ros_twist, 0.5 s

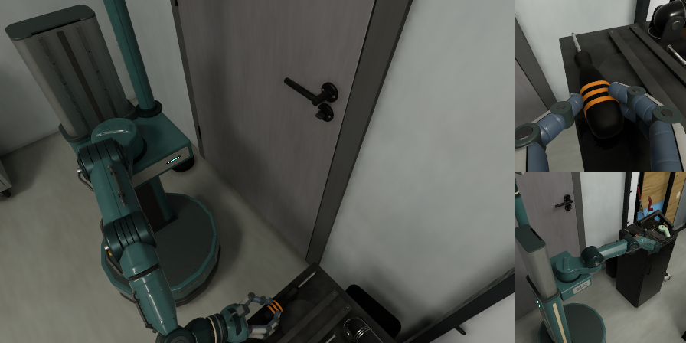R 680 52 804, 26 90 -34, 96 -28 0, 24, tips 0 -21 122, 10 13 123, -10 22 123. Camera 839 -127 1594, -49 41 -77, 64 76 0

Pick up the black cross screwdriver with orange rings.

twist: {linear: {x: -0.042, y: 0.058, z: 0.169}, angular: {x: -0.12, y: 0.07, z: 0.02}}
gripper: {position: 0.008}
thumb: {thumb_x: 0.000, thumb_y: 0.019, thumb_z: -0.010}
index: {index_x: 0.000, index_y: -0.017, index_z: -0.008}
middle: {middle_x: 0.000, middle_y: -0.016, middle_z: -0.006}
